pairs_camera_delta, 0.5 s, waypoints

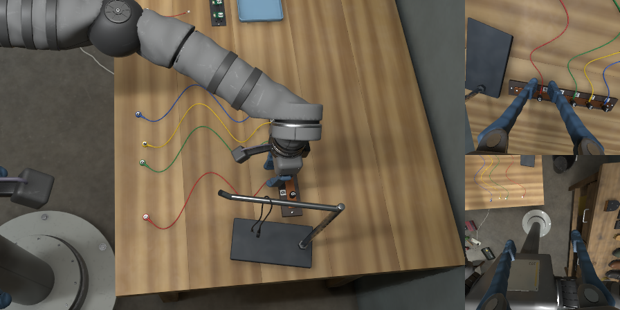R -258 85 514, -7 38 92, 20 91 -36, 124. L 89 39 1045, -8 39 92, -12 -92 38, 23. Camera 1022, 7 -38 -92

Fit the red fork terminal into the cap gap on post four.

R: position x=+0 y=+0 z=+0 rotation rx=+0.1 ry=+0.0 rz=+0.0 | L: position x=-1 y=+9 z=+24 rotation rx=+0.7 ry=+0.9 rz=+0.8
